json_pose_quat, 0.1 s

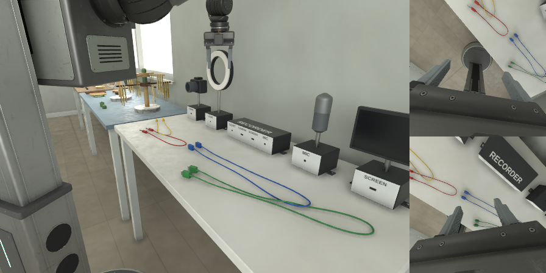R 522 -268 340, 9 2 -100, 25 -97 1, 67. L 379 74 483, 0 0 -100, 0 -100 0, 110. Base. Camera -382 -575 392, 87 36 -34, 38 -93 -1
{"right": {"position": [0.522, -0.268, 0.340], "rotation": [0.003, -0.991, -0.129, -0.048], "gripper": 0.067}, "left": {"position": [0.379, 0.074, 0.483], "rotation": [0.000, -1.000, 0.000, 0.000], "gripper": 0.110}, "base": [0.000, 0.000, 0.000]}

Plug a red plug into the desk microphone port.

{"right": {"position": [0.527, -0.213, 0.302], "rotation": [0.014, -0.976, -0.201, -0.077], "gripper": 0.061}, "left": {"position": [0.380, 0.074, 0.483]}}
